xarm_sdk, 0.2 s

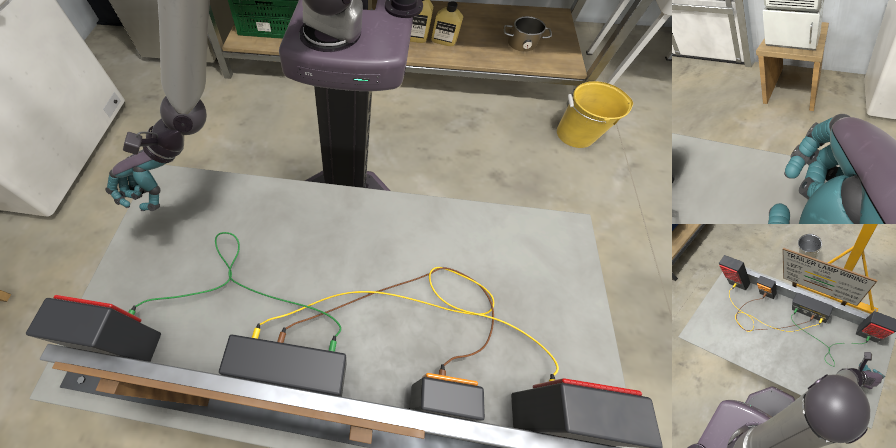R 519 -317 159, 59 -2 -81, -5 -100 0, 13, tips 17 27 106, 17 67 108, 6 43 74, -10 40 66, -22 39 59. Base. Camera 814 176 772, -47 -12 -87, -19 98 -3
arm.set_servo_cartesian([519.1, -316.9, 159.3, -179.7, -35.9, -2.9])
arm.set_gripper_position(111)
arm.move_thumb(17.2, 27.5, 106.3)
arm.move_index(17.2, 66.9, 108.0)
arm.move_middle(6.4, 43.2, 74.3)
arm.move_ring(-9.7, 40.1, 65.9)
arm.move_little(-21.6, 38.9, 59.3)
base.move(0.0, 0.0, 0.0)

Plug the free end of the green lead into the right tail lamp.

finish()
